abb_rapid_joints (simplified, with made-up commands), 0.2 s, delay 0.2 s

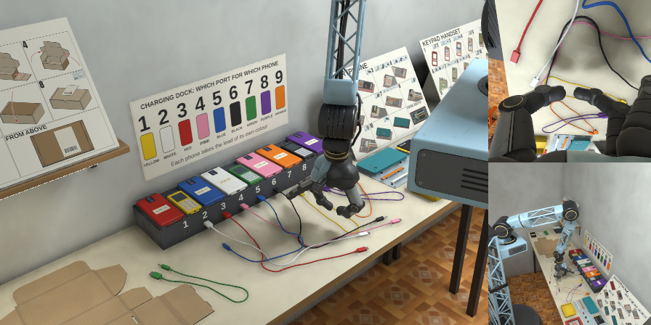R joints 39 68 15 125 42 -25 -67, 471 -197 58, 7 -10 -99, 99 -13 8, 13, tips 0 -19 158, 30 124 157, 0 17 160, -30 125 157. Torso joints 794. Base. Camera 17 808 822, 52 -71 -48, -83 -55 -8
MoveAbsJ [38.8,68.3,14.8,124.8,42.2,-24.9,-66.9], v10, fine, tool0;
g_MoveTo 12.6;
Set_thumb [0.0,-18.9,158.2];
Set_index [30.3,124.2,157.4];
Set_middle [0.0,17.0,160.5];
Set_ring [-30.3,125.2,156.6];
Set_torso [793.6];
Set_base [0.0,0.0,0.0];

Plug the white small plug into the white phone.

MoveAbsJ [47.1,70.6,19.3,129.1,48.5,-32.6,-50.8], v200, fine, tool0;
g_MoveTo 12.4;
Set_thumb [0.0,-19.2,158.3];
Set_index [30.3,124.5,157.1];
Set_middle [0.0,16.9,160.5];
Set_ring [-30.3,124.4,157.6];
Set_base [-0.1,0.0,0.0];
